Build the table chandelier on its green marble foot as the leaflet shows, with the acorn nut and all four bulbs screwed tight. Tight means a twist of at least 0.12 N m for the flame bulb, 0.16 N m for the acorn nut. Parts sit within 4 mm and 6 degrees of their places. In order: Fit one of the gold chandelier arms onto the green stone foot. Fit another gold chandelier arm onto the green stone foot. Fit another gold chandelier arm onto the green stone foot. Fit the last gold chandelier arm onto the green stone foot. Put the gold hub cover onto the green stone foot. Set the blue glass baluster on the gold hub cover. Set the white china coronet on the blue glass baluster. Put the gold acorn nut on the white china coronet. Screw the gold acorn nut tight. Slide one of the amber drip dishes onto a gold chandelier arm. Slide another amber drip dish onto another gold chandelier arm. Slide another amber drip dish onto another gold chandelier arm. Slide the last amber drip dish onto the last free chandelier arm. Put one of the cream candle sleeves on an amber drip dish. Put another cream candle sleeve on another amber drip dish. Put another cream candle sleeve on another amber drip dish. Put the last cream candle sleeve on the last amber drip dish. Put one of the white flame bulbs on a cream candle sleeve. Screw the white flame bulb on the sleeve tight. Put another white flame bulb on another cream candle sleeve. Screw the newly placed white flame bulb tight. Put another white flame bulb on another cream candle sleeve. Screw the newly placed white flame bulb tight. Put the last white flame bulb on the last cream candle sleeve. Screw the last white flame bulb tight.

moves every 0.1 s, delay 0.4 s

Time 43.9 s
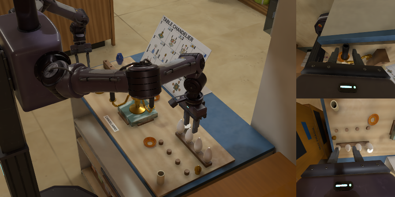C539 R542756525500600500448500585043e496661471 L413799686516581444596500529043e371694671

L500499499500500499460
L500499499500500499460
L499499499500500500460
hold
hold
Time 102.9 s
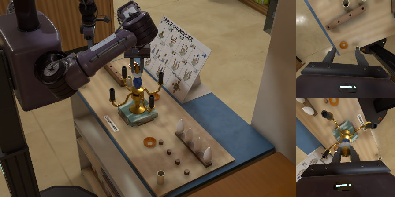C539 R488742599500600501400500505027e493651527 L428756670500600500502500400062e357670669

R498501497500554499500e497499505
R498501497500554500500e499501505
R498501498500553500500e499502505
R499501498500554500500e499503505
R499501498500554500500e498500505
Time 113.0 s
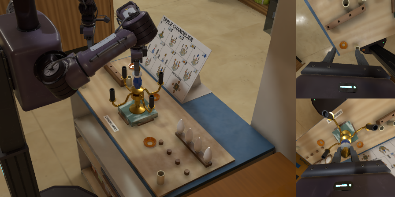C539 R487743599500600500502500600027e493651528 L428756670500600500502500400062e357670669

R501499497500552500500e499501504
R501499497500552500500e498499504
R501499497500552500500e498499504
R501499497500551500500
R501499496500551500500e499501503
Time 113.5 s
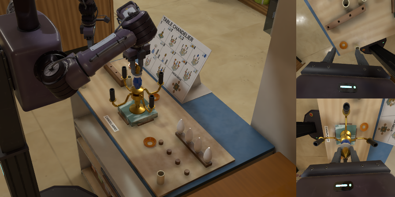C539 R488743600500600500585500552027e493652528 L428756670500600500502500400062e357670669

R501499496500550500500e498499503
R500499496500548500500e502506502
R500499496500540500500e504509502
R500499497500528500500e505512502
R500499497500516500500e505514503
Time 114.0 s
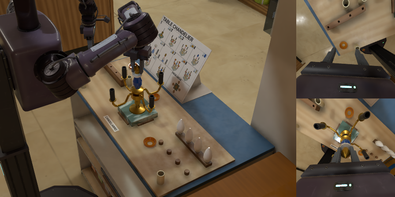C539 R488743600500600500590500457027e493651528 L428756670500600500502500400062e357670669

R500499497500507500500
hold
hold
R500499498500500500500
hold
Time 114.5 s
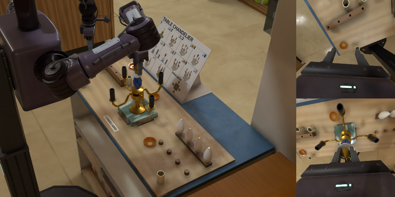C539 R489743600500600500546500411027e495656527 L428756670500600500502500400062e357670669

hold
hold
R499499498500499500513
hold
hold
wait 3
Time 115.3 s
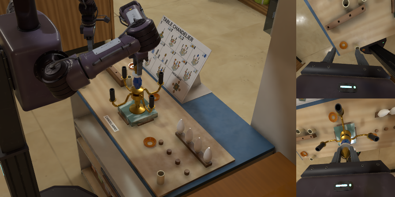C539 R489743600500600500543500410027e495657527 L428756670500600500502500400062e357670669

R500500499500499500500
R500500499500490500500e495492504
R499499498500480500500e492486505
R498499498500468500500
R498499498500458500500
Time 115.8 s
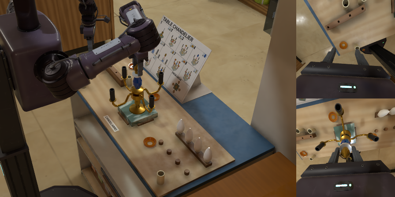C539 R489743599500600500544500410040e495657527 L428756670500600500502500400062e357670669

R499499499500452500500e492488504
R499499499500449501500
R499499499500448500500
R499499498500448500500
R498500498500448500500
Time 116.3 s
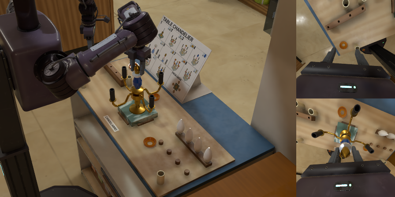C539 R488743600500600499580500440040e493651528 L428756670500600500503500400062e357670669

R498499498501449500500
R499499498500449500500
R499499498500448500500e488487506
R499499498500448501500
R499499497500449501500
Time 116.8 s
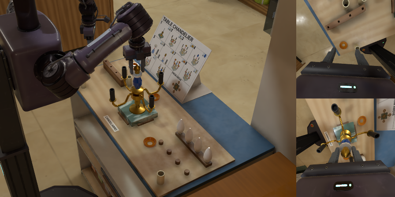C539 R488743600500600499590500544040e488645529 L428756670500600500502500400062e357670669

R499500497501449500500e487488505
R500500497501448500500
R500499498500448500500e496498502
R500499498500448500500e503504501
R500499498500449500500e502503501
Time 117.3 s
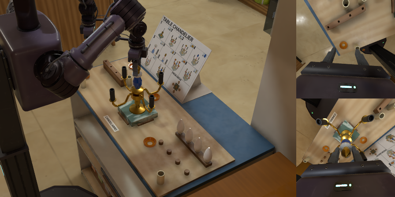C539 R488743599500600499512501599040e483638530 L428756670500600500502500400062e357669669

R500499498500449500500e501502501
R500500498500448501500e502503501
R500499498500448501500e500500502
R500499498501448500500e499500502
R500499498501448500500e501502501
